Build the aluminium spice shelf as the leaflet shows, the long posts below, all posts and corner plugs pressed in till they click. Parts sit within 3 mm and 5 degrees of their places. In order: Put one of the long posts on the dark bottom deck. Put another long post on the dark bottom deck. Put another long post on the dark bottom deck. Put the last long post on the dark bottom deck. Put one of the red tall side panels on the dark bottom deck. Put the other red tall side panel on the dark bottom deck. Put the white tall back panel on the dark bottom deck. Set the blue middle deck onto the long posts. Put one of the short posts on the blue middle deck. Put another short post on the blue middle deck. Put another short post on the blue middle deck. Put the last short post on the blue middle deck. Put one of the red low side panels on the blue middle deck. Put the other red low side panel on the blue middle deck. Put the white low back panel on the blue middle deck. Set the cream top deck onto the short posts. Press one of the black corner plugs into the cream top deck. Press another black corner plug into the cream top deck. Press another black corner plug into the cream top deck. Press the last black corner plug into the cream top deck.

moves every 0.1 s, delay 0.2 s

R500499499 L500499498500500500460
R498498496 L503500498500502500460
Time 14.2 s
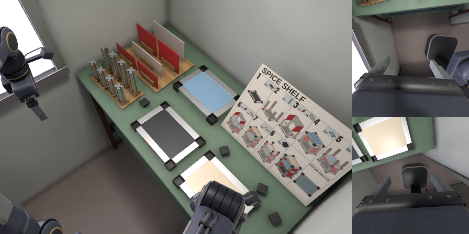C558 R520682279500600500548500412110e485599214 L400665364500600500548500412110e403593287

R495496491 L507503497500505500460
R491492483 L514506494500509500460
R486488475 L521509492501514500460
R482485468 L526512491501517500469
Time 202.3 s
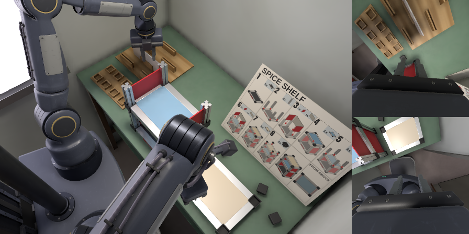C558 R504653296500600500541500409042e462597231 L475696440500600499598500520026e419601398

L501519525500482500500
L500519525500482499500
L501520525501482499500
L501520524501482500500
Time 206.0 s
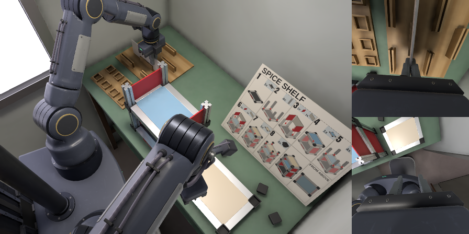C558 R504653296499600500541500409042e462597231 L476723462500600500573500569003e435616413

L510461479
L513460472500501500500
L515461467
L516461466500501500500
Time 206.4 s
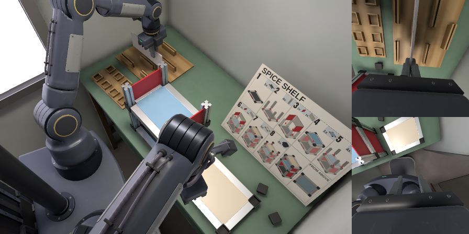C558 R504653296499600500541500409042e462597231 L479707455501600500573499569003e431608405

L517461466
L516461466
L516461466500501500500
L515461467
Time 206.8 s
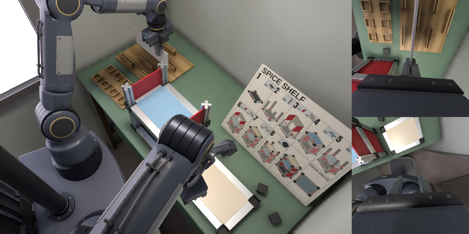C558 R504653296499600500541500409042e462597231 L486690441501600500574499568003e427601397

L516461466
L516461466499501501500
L516461465
L517463464500501500500
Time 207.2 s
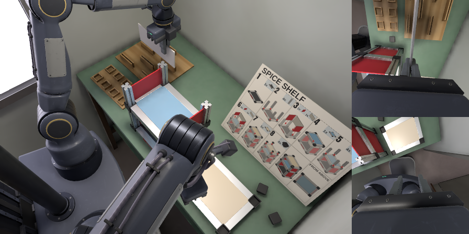C558 R504653296499600500541500409042e462597231 L493674427501600500574499567003e424598392

L518470463e503498495
L520477459500501500500e507500496
L521484455500501500500
L522491453
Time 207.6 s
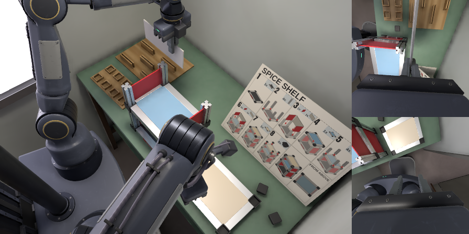C558 R504653296500600500541500409042e462597231 L500660412500600500575500566003e426597389

L522496453500501500500
L522500454
L519504460500501500500
L514507470
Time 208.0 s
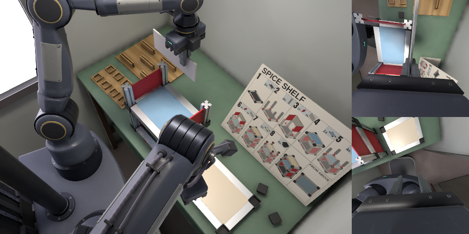C558 R504653296500600500541500409042e462597231 L510657392500600501576500565003e433597385

L507507483499501499500
L502506493
L500504498
hold
